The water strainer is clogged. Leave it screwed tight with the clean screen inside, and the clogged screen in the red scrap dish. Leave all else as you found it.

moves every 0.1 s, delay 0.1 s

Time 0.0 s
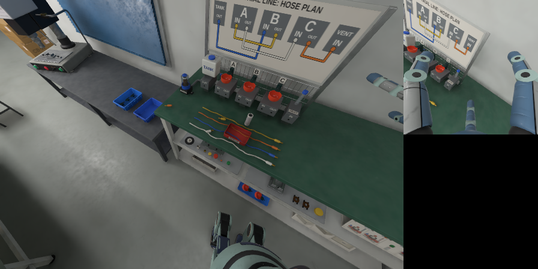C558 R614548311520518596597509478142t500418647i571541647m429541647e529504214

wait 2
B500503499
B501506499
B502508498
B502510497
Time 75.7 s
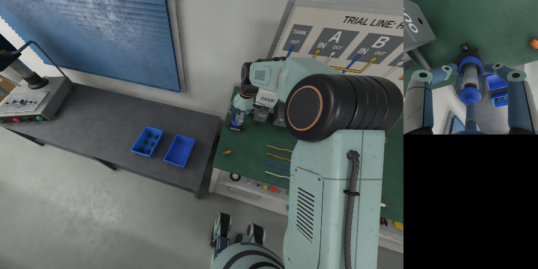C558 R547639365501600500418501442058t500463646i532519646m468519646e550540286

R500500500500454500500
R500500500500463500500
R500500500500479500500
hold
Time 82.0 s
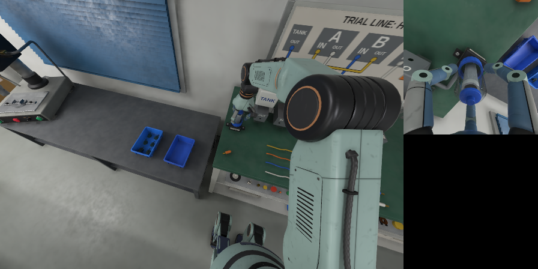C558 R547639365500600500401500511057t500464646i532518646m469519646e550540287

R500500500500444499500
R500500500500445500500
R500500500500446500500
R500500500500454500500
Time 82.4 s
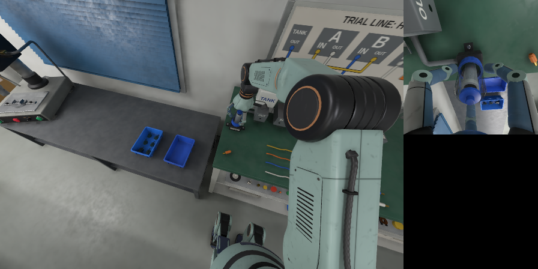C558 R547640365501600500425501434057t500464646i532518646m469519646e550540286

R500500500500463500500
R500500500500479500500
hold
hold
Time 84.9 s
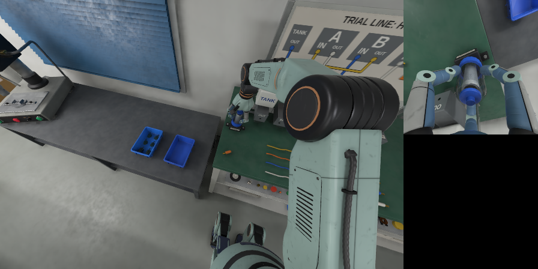C558 R547640365501600500478500598043t500470645i525514646m475516646e550540287

R501500499501555500500
R501500499501555500500
R500500499500556500500
R500500499500554500500
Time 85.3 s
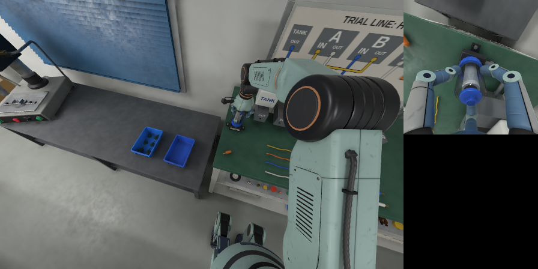C558 R547640365501600500559499581043t500470645i525514646m475516646e550540287

R500500499501547500500
R500500499501540500500
R500500499500531500500i469484482m530478481
R500500499500523500500
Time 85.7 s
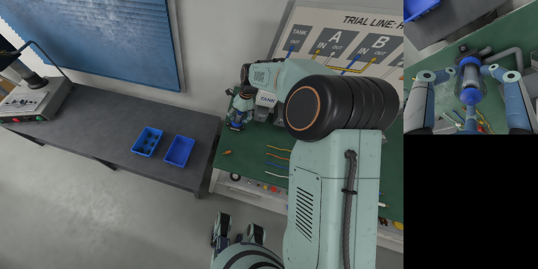C558 R547640366501600500599499517043t500470645i525514646m475516646e550540287

R500500499500517500500
R500499499500514500500
R500500499500512500500i467486482m528477481
R500500500501511500500
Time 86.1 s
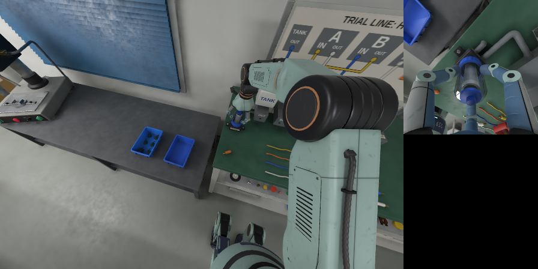C558 R547640365501600500600499494043t500470645i526513646m476517646e550540287

R500500500500512500500
R500500500500512500500
R500500500500509500500i466488481m527475481
R500499500500506500500
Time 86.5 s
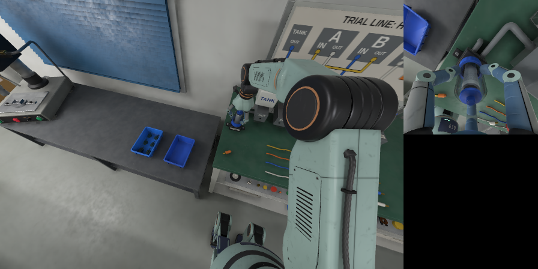C558 R547640365501600500598499478043t500470645i526513646m476517646e550540287

R500500500500505500500
R500500500500505500500
R500499500500505500500
R500500500500506500500t500524490i465489481m526474481
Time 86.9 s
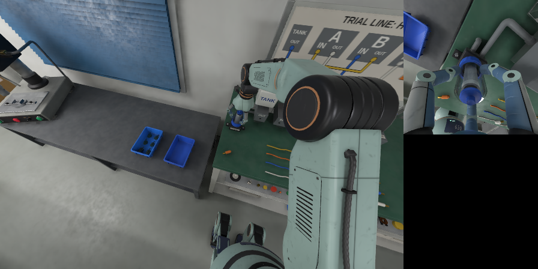C558 R547640365501600500596499472043t500470645i527513646m476517646e550540287

R500500500500506500500
R500500500500499500500i464491481m525472481
hold
hold
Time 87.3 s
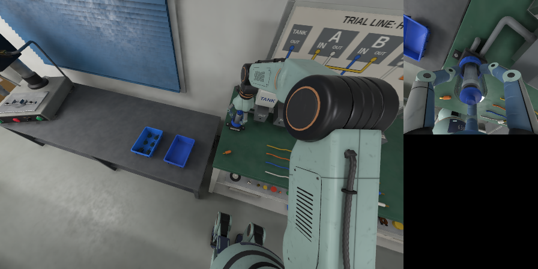C558 R547640365500600500596500470043t500470645i527512646m477518646e550540287

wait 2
R500499500t500516494i476491490m520482489
Rt500504499i494499499m504495499
R500498500t500499500i501501500m499501500
R500496500t500497500i502502500m497501500
R500486500t500494500i505504500m493503500
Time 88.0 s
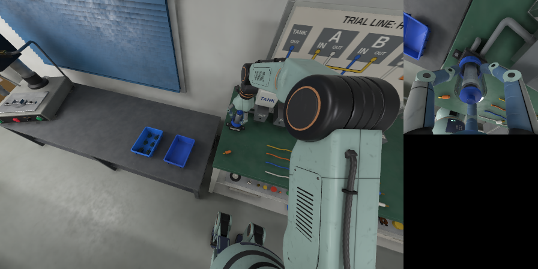C558 R547640365500600500596500471046t500469646i529513647m476518646e550540287

R500473500t500479500i517512500m480508500
R500461500t500470500i525517500m472513500
R499454498500500501500t500464500i531520500m467516500
R499454488504499502500t500472501i528517500m471515500
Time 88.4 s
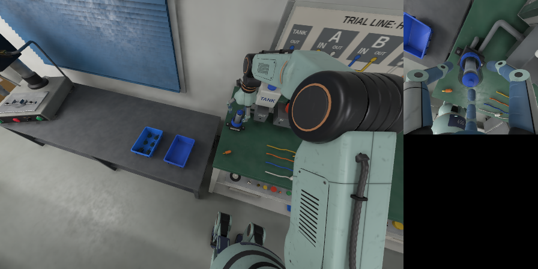C558 R547629365501600500595500470083t500449647i543523647m459526647e550536284

R500458476510498503500t500481500i518511499m481510499
R500469461515498505500t500492500
R499479451519497506500t500496499
R500485448521497506500
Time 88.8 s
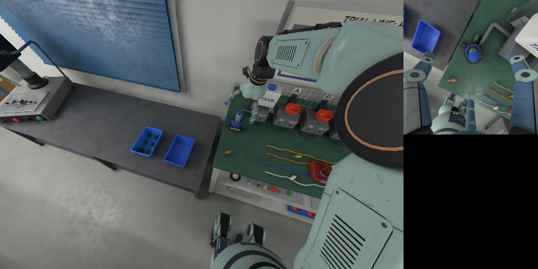C558 R547610353494598518596510474142t500419647i570540647m430541647e552514257

R500486448521497507500t500499500
R499487450519497506500
R499489455517497505500
R500492464513498504500
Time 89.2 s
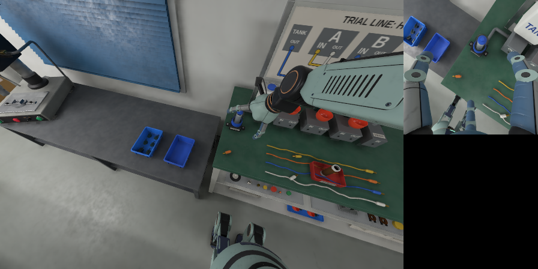C558 R546604334486588545595524483142t500417647i570540647m429541646e553504232

R500495474510498502500
R500497487505499501500
hold
hold
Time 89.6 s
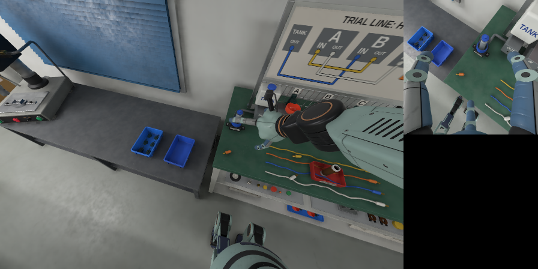C557 R546601323481579558595530489142t500418647i570540647m429541646e552502216

R500501500
hold
hold
hold
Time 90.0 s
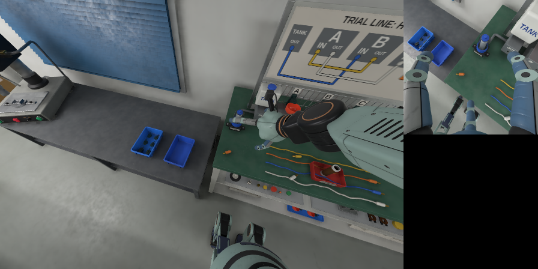C558 R546601323481580558595530489142t500418647i570540647m429541646e551502216

hold
hold
hold
hold
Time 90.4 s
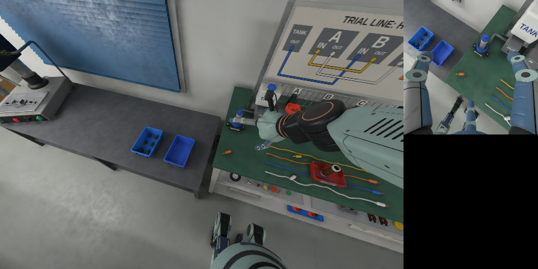C558 R546601323481580557595530489142t500418647i570540647m429541646e552502216

hold
hold
hold
hold
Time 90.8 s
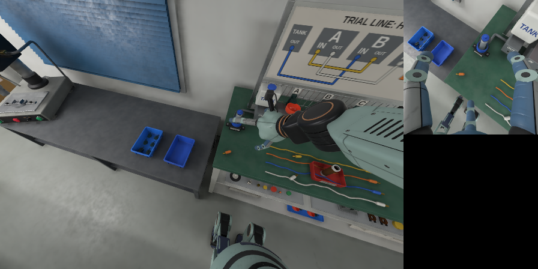C558 R546601323481580557595530489142t500418647i570540647m429541646e552502216

done
